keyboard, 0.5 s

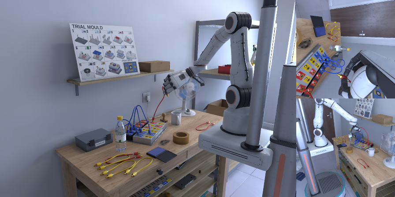R 117 335 1452, -62 63 48, -58 5 -81, 0, tips 27 50 156, 27 79 158, 9 65 87, -14 62 78, -32 60 71. Base. Camera 641, 0 25 97, 100 0 0

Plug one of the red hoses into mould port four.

> x1 index 0 -1 -1 ring 1 -1 1
